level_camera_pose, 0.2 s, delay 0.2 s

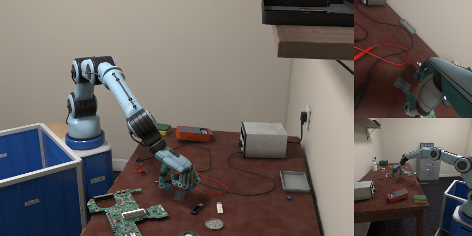R 7 740 1240, -3 99 -13, 98 0 -19, 27, tips 19 25 128, 19 87 130, 7 52 88, -12 48 78, -26 46 70. Camera 769, 0 36 93, 100 0 0
R502685560497599487598500481027t500500500i500500500m500500500r500500500l500500500

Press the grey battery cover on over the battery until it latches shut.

R501685559500600500598500481027l500500499
